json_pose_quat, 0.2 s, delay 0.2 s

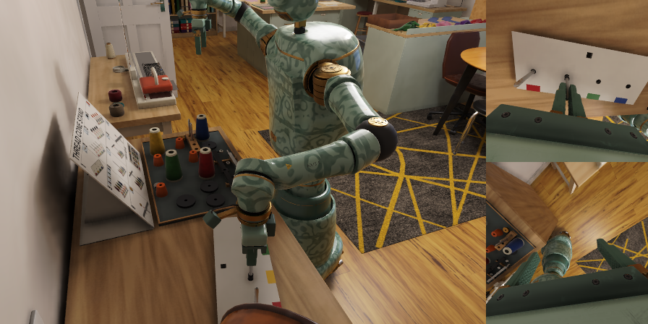R 360 -384 295, 0 0 -100, -34 -94 0, 110. L 425 601 91, 0 -1 -100, -22 -98 0, 7. Base. Camera 581 1083 666, -23 -81 -54, -96 26 1
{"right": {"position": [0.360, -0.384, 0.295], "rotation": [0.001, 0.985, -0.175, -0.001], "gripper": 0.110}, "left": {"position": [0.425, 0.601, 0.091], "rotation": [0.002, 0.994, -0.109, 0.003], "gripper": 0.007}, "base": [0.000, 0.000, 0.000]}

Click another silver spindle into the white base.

{"left": {"position": [0.425, 0.600, 0.081], "rotation": [0.003, 0.994, -0.109, 0.003], "gripper": 0.000}}
